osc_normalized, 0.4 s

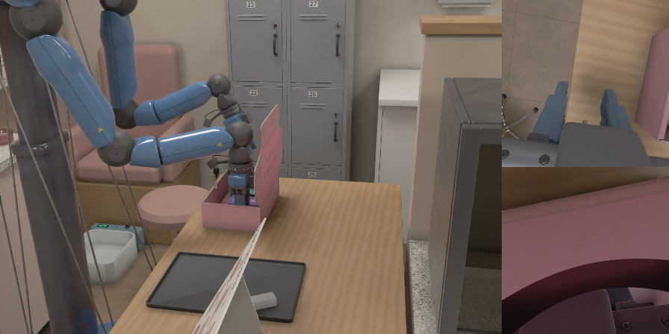R 495 -19 20, 0 0 -100, -3 -100 0, 33. L 455 252 103, 41 -1 -91, -2 -100 0, 40. Base. Camera 857 -1396 730, -22 90 -38, 97 22 -3

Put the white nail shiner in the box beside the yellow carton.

[-0.002, 0.001, 0.067, 0.000, 0.000, 0.000, 0.29, 0.000, 0.000, 0.000, 0.000, 0.000, 0.000, 0.15, 0.000, 0.000, 0.000]
